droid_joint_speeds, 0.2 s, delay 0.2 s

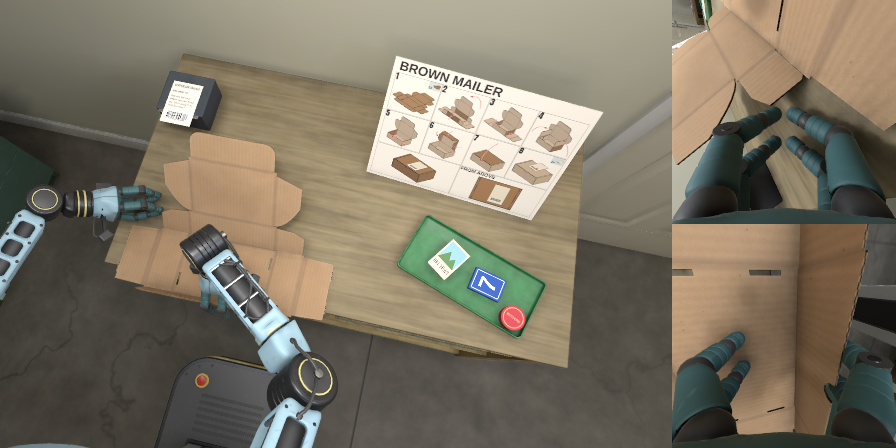R joints 44 12 -64 76 56 -98 -126, 409 -37 849, -25 -1 -97, -97 0 25, 81, tips 18 -49 131, 19 49 131, -19 48 131, -19 -48 131. L joints 26 27 -23 59 91 -60 -82, 574 186 853, 35 -74 -57, -25 51 -82, 4, tips 18 10 131, 19 -10 131, -19 -10 131, -19 10 131. Torso joints 784. Base. Camera 342 -308 1840, 27 6 -96, 21 -98 0

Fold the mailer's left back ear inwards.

[0.00, 0.00, 0.00, -0.01, 0.00, 0.00, -0.01, 0.27, 0.000, 0.000, 0.000, 0.000, 0.000, 0.000, 0.000, 0.000, 0.000, 0.000, -0.008, -0.003, -0.12, 0.13, -0.09, 0.28, 0.09, -0.23, -0.13, 0.96, 0.000, 0.000, 0.000, 0.000, 0.000, 0.000, 0.000, 0.000, 0.000, 0.000, 0.000, 0.000, 0.000, 0.000, 0.000, 0.00]
